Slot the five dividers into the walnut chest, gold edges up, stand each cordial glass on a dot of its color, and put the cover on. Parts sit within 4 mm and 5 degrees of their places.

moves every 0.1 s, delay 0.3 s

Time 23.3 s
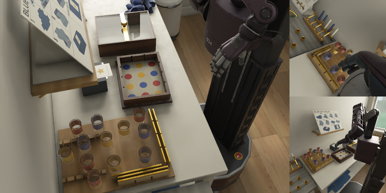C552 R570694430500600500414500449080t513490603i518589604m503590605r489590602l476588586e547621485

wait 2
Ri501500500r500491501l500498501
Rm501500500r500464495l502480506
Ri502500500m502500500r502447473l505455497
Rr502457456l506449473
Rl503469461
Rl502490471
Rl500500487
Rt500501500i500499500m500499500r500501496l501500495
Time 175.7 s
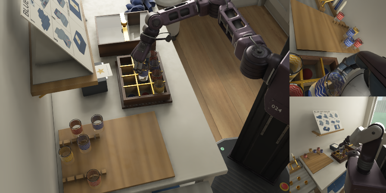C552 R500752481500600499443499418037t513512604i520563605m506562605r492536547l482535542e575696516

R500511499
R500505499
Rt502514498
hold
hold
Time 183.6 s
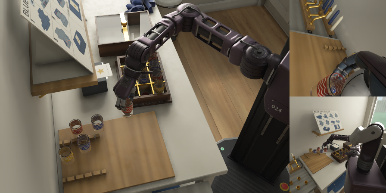C552 R488740434500600500442499419037t513515605i520564605m505565605r491535547l482535543e549696503

R522499549
R519500541e534507515
R515500531e526506510
R508500517
hold
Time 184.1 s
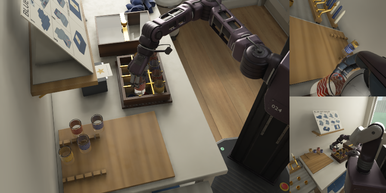C552 R500740461500600500442500419037t513515605i520564605m505565605r491535547l482535543e570696515

hold
hold
R500499499
hold
R499500498
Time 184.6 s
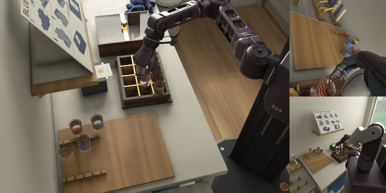C552 R502740467500600500442500419037t513515605i520564605m505565605r491535547l482535543e574697516

R499500497
hold
hold
hold
R502510498501499501500
R504522498503499501500
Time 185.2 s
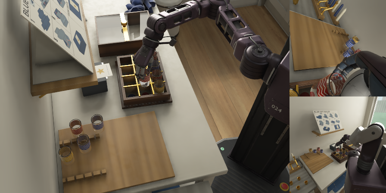C552 R502740467500600500442500419037t513515605i520564605m505565605r491535547l482535543e573697516

R503529498502500501500
R501532498
R500530499
R500525499
R501518498
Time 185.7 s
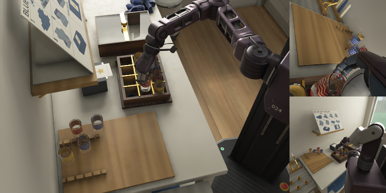C552 R503752467499600502442501418037t513515605i520564605m505565605r491535547l482535543e573698516

R501512498
hold
R500501499
hold
hold
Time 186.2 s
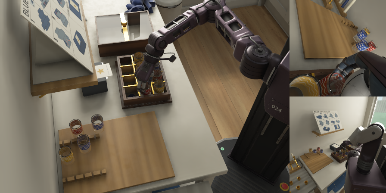C552 R503761466499600502443501418037t513515604i520564605m505565605r491535547l482535543e572700515

Rt501511498i499495500m501494499r500501500
Rt500504500i500498500m500498500r500501500
Rt500499500i500501500m500501500r500499500
Rt500497500i500503500m499503500r500499500
Rt500495500i500505500m500505500
Rt500487500i500512500m500512500r500500503l501498502
Rt500490500i500509500m500509500r500499503l500499502
Ri500506500m500505500r500499506l500499504
R500497498t500499500
R499485497l501498503
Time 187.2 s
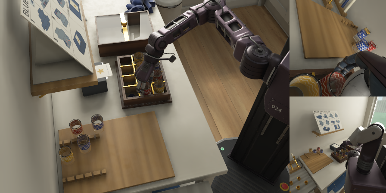C552 R503761467499600502442501418060t513503605i520575605m505576606r491535549l482534544e572700515

R496473494500501500500r500500502l501499503e498496500
R484474484500504500500r500500502e483495493
R471482472500507500500e468494487
R462491464500509500500l500500501e457496480
R460497462500510500500
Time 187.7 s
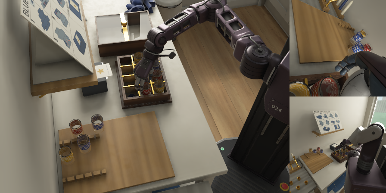C552 R500752464499600502440501420062t513502605i520577605m505577605r491534555l482533549e570699515

R459500462499510500500
R459500462499510501500
R460500463500510501500
R460499462500510501500
R460500462500510501500
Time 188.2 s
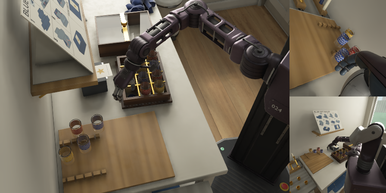C552 R478750445500600501427501431062t513502605i520577605m505577605r491534556l482533550e547697501

R461501463499509501500
R468506470499508501500
R478511480500506501500
R489509490
R497503497
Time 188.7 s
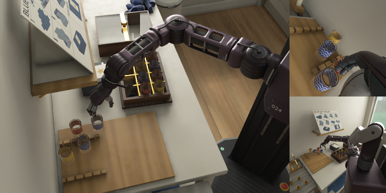C552 R458751426501600500417500444062t513502605i520577605m505577605r491534556l482533550e529700481

hold
hold
hold
hold
hold
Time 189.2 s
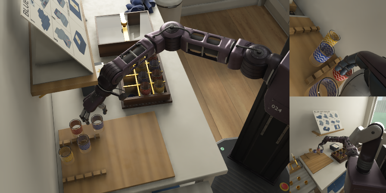C552 R455754424500600500416500446062t513502605i520577605m505577605r491534556l482533550e527701477

hold
R502499500
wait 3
R501506500t500510500i500489500m500488500
R501513500
R501517499t500510500i500489500m500488500
R501517500t500503500
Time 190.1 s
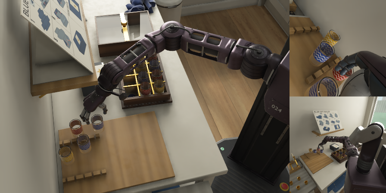C552 R455754424500600500416500446061t513502605i520576605m505577606r491534556l482533550e527701477

R501511500t500498500i500499500m500499500
Rt500504499i499498499m500498499r500500499
Rt501511498i499496499m500495498r500500497l500500498
R502497500t501515498i499493499m500493498l501500498
R502484500m500493498
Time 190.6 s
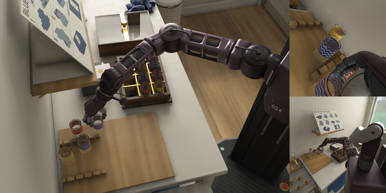C552 R455761424500600500416500446042t513510605i520565606m505565606r491534556l482533550e527703476

R503469500t500515498i500491499m500490498r500500498l501501498
R507459501t500512498i500492499m500491498r500500498
R509458504t500510499i500494499m500493499r500500498l500500498
R509464519500499500500t500512498i499494499r500500498l500500498
R509473533500497500500t500515498m500493498r500500498
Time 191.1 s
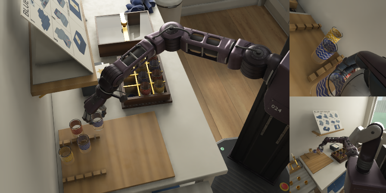C552 R456753424500600500416500446038t513512604i520563605m505563605r492534552l483533547e528701479

R510486545500496500500t500516498i499493499m500492498r500500498l500500498
R511495551500495500500r500501498l500501498e521500529
R513499553500495499500
R515500552500495499500r500501499
R516500552500495500500
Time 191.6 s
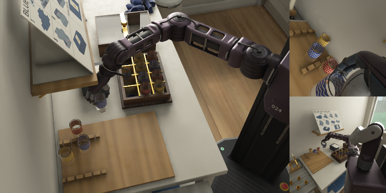C552 R461739440499600500418499443038t513512605i520562605m505563605r492534549l482533544e537698491

R516500552500495500500t501514498i499494499r500501499l500501499
R516499552501496500500t501513498m500493498
R516500552501496500500
R516500551500495499500
R516500551500495499500
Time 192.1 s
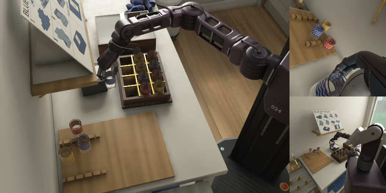C552 R468740468499600500424499436038t513512605i520562605m505563606r492535547l482535543e550698504

R516500552500495500500
R515500550500495500500
R513500542501496500500t500514498
R510499532501497500500
R506499518m500492498
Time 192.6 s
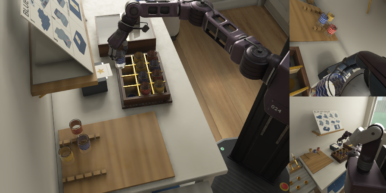C552 R477740497499600499429499429038t513512605i520562605m505563605r492536547l482535542e558700509

hold
hold
hold
Re497490498
hold
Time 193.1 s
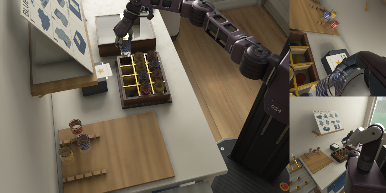C552 R480740509499600499432499427038t513512605i520562605m506563605r492536547l482535542e558700509

hold
R501511498
R501523498501501501500
R501530498
R501531498
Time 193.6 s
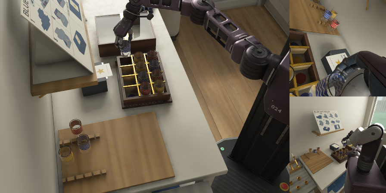C552 R480741509500600500432499427038t513512605i520562605m506563605r492536547l482535542e558698509

R501529498
R500525498
R500518499
R501511499
R501505498
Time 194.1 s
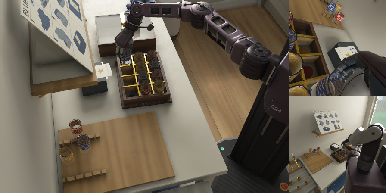C552 R481757508499600500431499427038t513512605i520562605m506563605r492536547l482535542e558705509

hold
hold
hold
Rt501507499i500497499m500496499
Rt501500500i500499500m500499500
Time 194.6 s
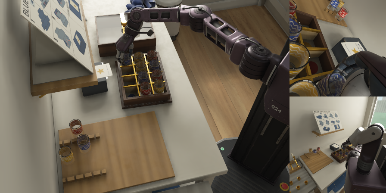C552 R480761508499600500432499427039t513511604i520562605m506563605r492536547l482535542e558707509

Rt500498500i500502500m500502500
R501499499t500496500i500505500m500505500
Rt500491500i500512500m500512500r500500501l500500501
Rt500491500i500513500m500513500r500497503l500498504
Rt500495500i500509500m500508500r500499505l500499503
Rr500499503l501498504
R500492498r500500502l500500503
R499477496r500500502
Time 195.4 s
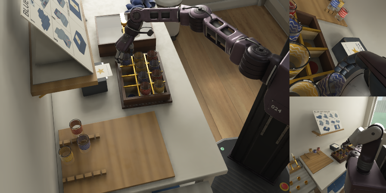C552 R481761508499600500432499427062t513501605i520576605m506576606r492534550l481534545e558707509

R494472485501500502500l500500501
R487478468501500504500r500500502l500500501
R480487456502500505500r500500502
R477494450502501506500
R477498448501501507500r500500502l501499501
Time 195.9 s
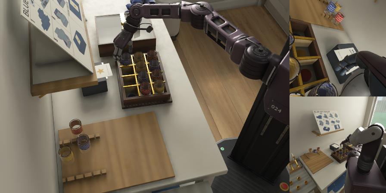C552 R477752502496600501432498427062t513501605i520577605m506576606r492534553l482533548e558703509

R477500448501501508500r500500501
R477500448502501507500
R477500448502501507500
R476500448502501507500
R477499448502501507500
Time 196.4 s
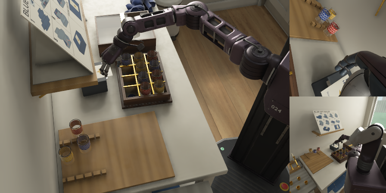C552 R465751479485599505431493428062t513502605i520577605m506576606r492534555l482533550e552700506

R477499449502501507500
R477500449501502508500
R477500449502502508500
R477499449502502507500
R478500448502502507500
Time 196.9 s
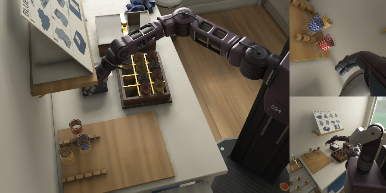C552 R451751449473596509430486430062t513502605i520577605m506576606r492534555l482533550e537700491

R481501447502502508500e479505461
R484505456502502507500e483504463
R484511470502501505500e487506466
R487512483
R494507494
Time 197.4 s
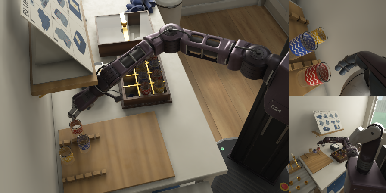C552 R439752422462591513430480431062t513502605i520577605m506576606r492534555l482533550e525703472

hold
hold
hold
hold
R501505501t500506500i500494500m500494500
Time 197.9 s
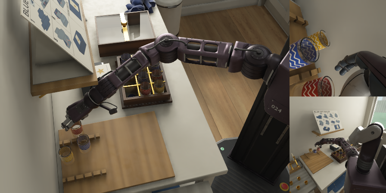C552 R435755418460590514430480431062t513502605i520577605m506576606r492534555l482533550e523705465

R501512502t500512500i500488500m500488500
R501517501i500488500m500488500
R501517500t500509500i500495500m500495500
R502510499500500501500t500499500
Rt501504500i499498500m500497499r500500499
R501500500t501509499i499495499m500493498r500500497l500500498
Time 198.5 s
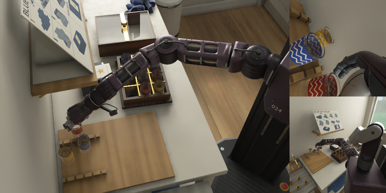C552 R435761419460590514430480431041t512511605i520566605m506565606r492534555l482533550e522707463

R501497500t501514498i499493499m500492498
R502484500l501500498
R504470501t501516497i499492499m499491498r500500498l501501498
R515464503r500500498
R524464507r500500498l500500498
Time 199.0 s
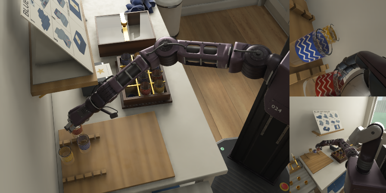C552 R435762419459590514430479431038t513513605i520564605m506564605r492534553l482533548e523706464

R524465515r500500498l500500498
R520468525500498500500
R517480538499496499500i500492499r500500498l500500498
R516493548499495499500
R520500551500496499500
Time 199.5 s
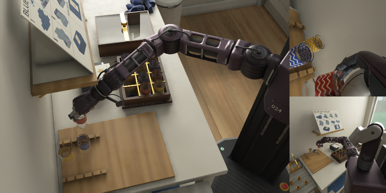C552 R443744423459590514431479431038t513513604i520564605m505563605r492534550l482533545e528700479

R525500550500496499500t500516497r499501499l500501499e531498538
R529500548500496499500e533500536
R530500547500496500500e536500533
R530500546500496500500e537499529
R530501546500496499500r500501499l500501500e536503525
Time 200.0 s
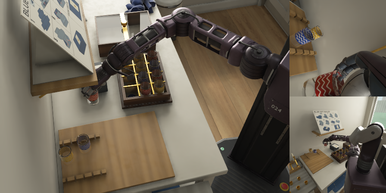C552 R454741448459590510436479426037t512513604i520563605m505563605r492534548l482534543e544699499

R530500546500496499500e536507522
R530500547500496499500e539511520
R530500547500496499500e537516516
R529501545500496499500
R525501538500496499500
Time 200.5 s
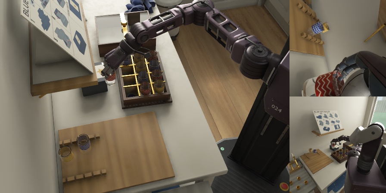C552 R470741473458590507441479422037t512513604i520563605m505563605r491535547l482535543e565701513

R519500529
R511500516
R504500505500499500500
hold
hold
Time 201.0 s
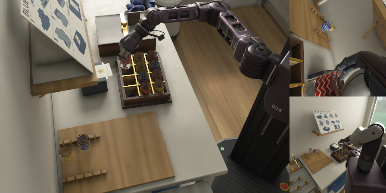C552 R483741493458591505446479419037t512513604i520563605m505563605r491535547l482535543e578707517

hold
hold
R500499498m501493499r500501500
hold
hold
hold
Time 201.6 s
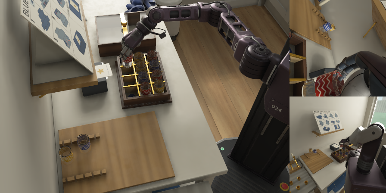C552 R483741494458591504447479418037t512513604i520563605m505563605r491535547l482535543e578707517

R500510499501500498500
R499522499501500497500
R499530499500500497500
R500532499
R501530499
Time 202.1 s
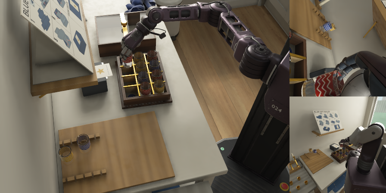C552 R483744494460591505446481418038t512513604i521563605m506564606r492536547l482535543e577709516

R501526499
R500519499
R500512498
hold
R501501499
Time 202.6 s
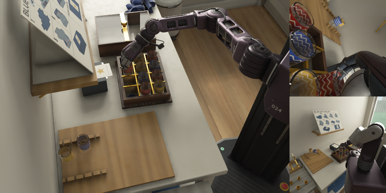C552 R483760494461592504446481418038t512513604i521563605m506564606r492536547l482535543e576716515

Rt502515498i498492499
hold
Rt501511498i499494499m500494498
Rt500504500i500498500m500498500
R500500499t500499500i501501500m500501500
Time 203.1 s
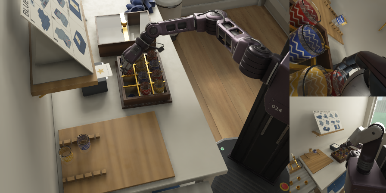C552 R483762494461592504446481418038t512513604i520563605m506563606r492536547l482535543e576716515

Rt500497500i501503500m500504500
Rt500496500i500505500m500505500
Rt500488500i500513500m500513500r500500501l501498502
Rt501487500i499510500m500510500r500498505l500499502
Rt501486499r500499504l500499505
Rt501487499l500499504
Rt501487499m499500500r500500502l500500502
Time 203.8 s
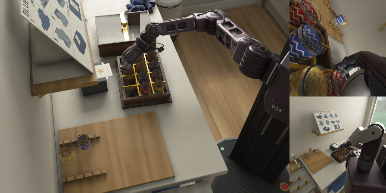C552 R483762494461592504446481418052t512508605i521573606m506573606r492536548l482534544e576716515

R501499501t501487498l500500501
R500487500t501486498r500500502l500500501
R499475497500501500500l501499502
R492472482500502501500t500501500r500500502l501500501
R485478466500502501500t500508501l501500501
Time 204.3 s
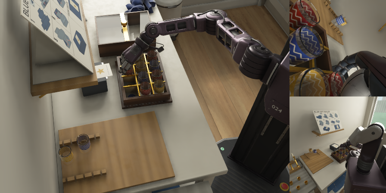C552 R483761494462592505446482418063t513501605i520576605m505577606r492534553l482533548e576715515

R479487455500503501500
R476496452500503501500t499505501r500499501
R476499450500503501500t499503500
R477500450500504501500
R477499449500504501500
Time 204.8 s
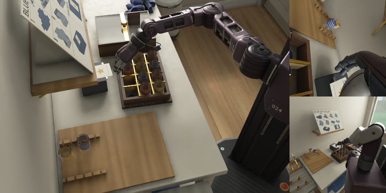C552 R475751480461592506443481420064t513500605i520576605m505577606r492534555l482533550e566705513

R477499449500504501500
R477499450500504501500
R477500450500504501500
R476500451500504501500
R476499451500503501500
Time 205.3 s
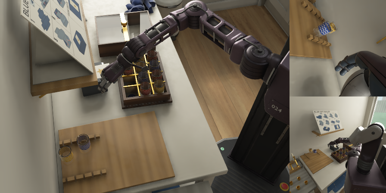C552 R462751454461591509438481424061t512502604i520576605m505577606r492534556l482533550e546699501

R477499451500503501500
R478499451500504501500
R479499451500505501500
R481499450501504501500e477500452
R485499449501504501500
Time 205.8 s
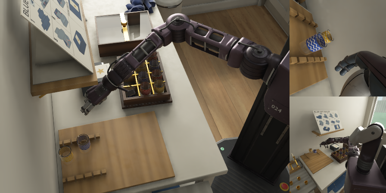C552 R450751430460591511434480428061t512502604i520576605m505577606r492534556l482533550e532701485

R485498449500504501500
R479500454500504501500
R472502461501503501500
R475507470501503501500
R484513480500502501500
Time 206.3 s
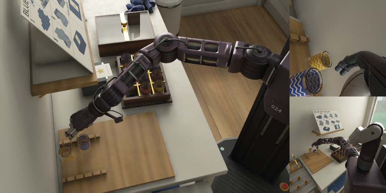C552 R440751403461591514429480432061t512502604i520576605m505577606r492534556l482533550e521702459

R493509491
R498502499
hold
hold
hold
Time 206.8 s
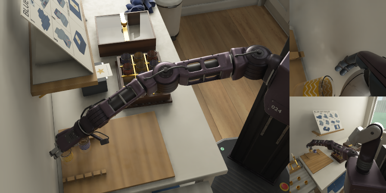C552 R430756389461591516427480435061t512502604i520576605m505577606r492534556l482533550e520708431

hold
R502498501
R503498502
hold
hold
hold
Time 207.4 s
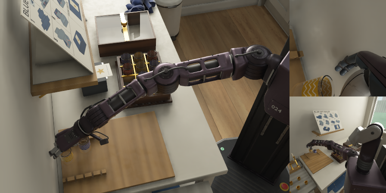C552 R430755389461590516427479435061t512502604i520576605m505577606r492534556l482533550e520707432

R501505501t500506500i500495500m500494500
R501511501t500512500i500489500m500488500
R501516500t500512500i500489500m500488500
R502517500t500502500i500499500m500499499
R502510500500500501500t501504500i500501500m500500499r500500499l500500499
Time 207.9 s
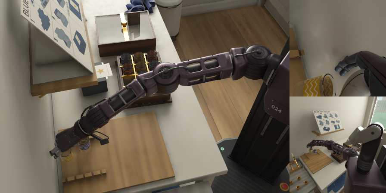C552 R429758390461590516427480435051t512508605i520571606m505571606r492534556l482533550e520709431

Rt501509499i500498500m500497499r500500497l500500498
Rt501516498i499492499m500491499
R502496500l501500498
R502484500t501514497i499491499m500491498r500500498l501500498
R502470501t501515497m500491498r500500498
